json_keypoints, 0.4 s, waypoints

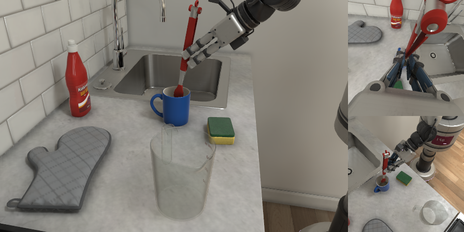R 479 -366 208, 36 -65 -67, -87 -49 1, 11. Camera 955 242 459, -50 -72 -49, -83 56 2
{"arm": {"points": [435.3, -287.9, 287.7, 492.4, -358.3, 207.5, 465.1, -373.7, 207.7]}}

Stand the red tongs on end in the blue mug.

{"arm": {"points": [434.3, -287.3, 238.4, 487.3, -360.2, 158.5, 469.6, -370.2, 158.4]}}
